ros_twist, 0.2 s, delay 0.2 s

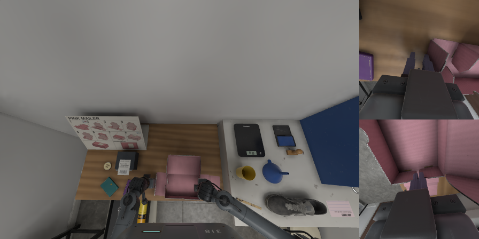R 125 -124 864, 1 0 -100, 100 -4 1, 3. L 149 182 821, 2 -12 -99, -5 -99 12, 23. Base. Head 0 69. Camera 216 0 1748, 36 0 -93, 0 -100 0

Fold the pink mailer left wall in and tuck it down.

right_twist: {linear: {x: 0.000, y: 0.000, z: 0.000}, angular: {x: 0.00, y: 0.00, z: 0.00}}
right_gripper: {position: 0.007}
left_twist: {linear: {x: -0.003, y: -0.025, z: 0.067}, angular: {x: -0.12, y: -0.25, z: -0.02}}
left_gripper: {position: 0.024}
cmd_vel: {linear: {x: 0.000, y: 0.000}, angular: {z: 0.00}}
head: {pan: 0.00, tilt: 0.00}
